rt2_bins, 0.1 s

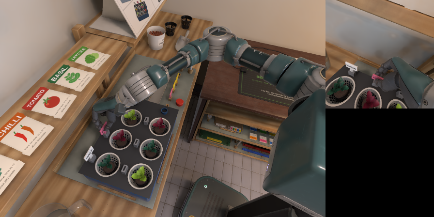R 596 130 163, 0 36 -93, 97 22 8, 2, tips 15 38 124, 23 55 125, 7 54 125, -10 43 56, -22 42 51. Base. Camera 277 320 731, 26 -53 -81, -87 -50 5

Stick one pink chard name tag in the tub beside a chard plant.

0 128 128 128 128 128 128 240 128 127 128 128 129 128 128 129 128 128 128 128 128 128 128 128 128 128
